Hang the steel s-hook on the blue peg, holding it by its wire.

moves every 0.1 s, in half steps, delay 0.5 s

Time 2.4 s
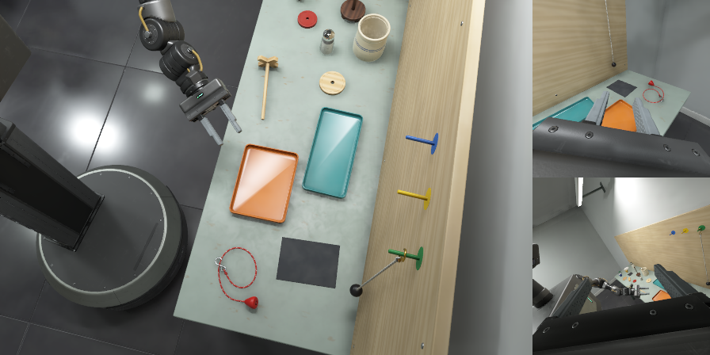C570 R394623271564507577572529437110e317670196 L473761361553528420416526453042e421710469

L483556409510500522500
L481560409512500523500
L483562411512498521500
L484566417512498521500
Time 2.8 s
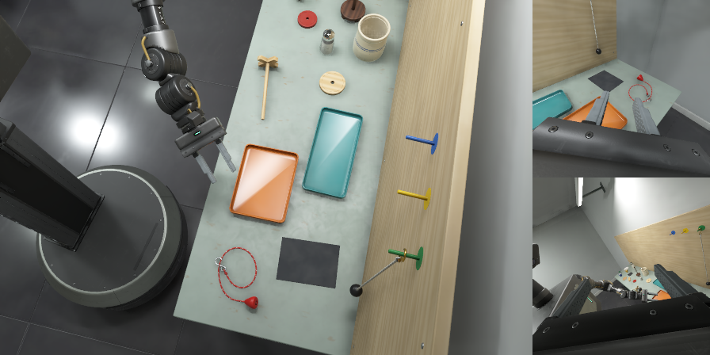C570 R394623271564507577572529437110e317670196 L468771340547541422412516455042e424720453

L483570423513498519500
L486564434509498514500
L486556446
L492540466
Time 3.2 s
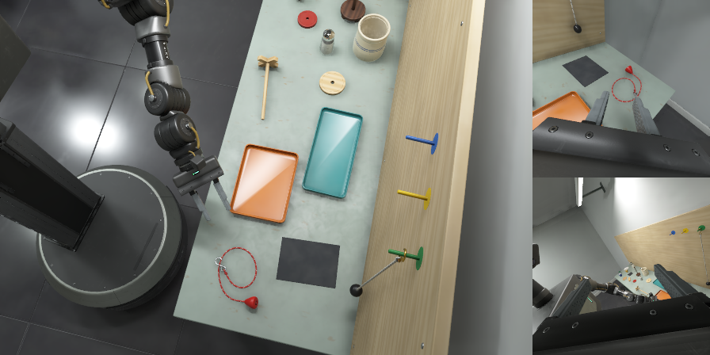C570 R394623271564507577572529437110e317670196 L465783321541553426411506455042e426728434

L496526481
L499510494
hold
L500500500
